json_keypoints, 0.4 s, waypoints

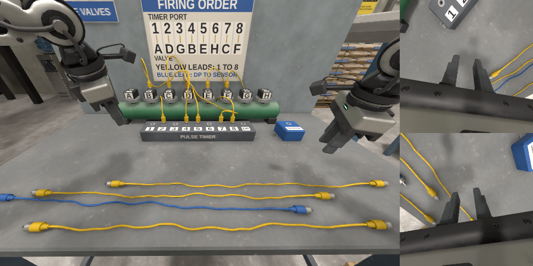R 419 -324 112, 21 -2 -98, 92 -32 21, 26. L 473 218 161, 33 -1 -94, -81 -51 -28, 26. Base. Head 0 32. Camera 129 0 327, 84 0 -54, 0 -100 0
{"right": {"points": [393.2, -321.3, 229.3, 397.3, -316.9, 107.2, 440.0, -331.5, 116.9]}, "left": {"points": [433.3, 219.1, 274.1, 454.6, 206.2, 154.5, 492.2, 229.6, 167.6]}, "base": [0.0, 0.0, 0.000], "head": [0.001, 0.565]}

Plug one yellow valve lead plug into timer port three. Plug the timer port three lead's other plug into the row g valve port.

{"right": {"points": [381.9, -385.4, 225.7, 367.1, -413.4, 107.7, 412.7, -419.0, 112.3]}, "left": {"points": [394.4, 184.7, 241.4, 385.7, 206.4, 121.5, 430.1, 216.3, 129.0]}, "base": [0.1, 0.0, 0.000]}
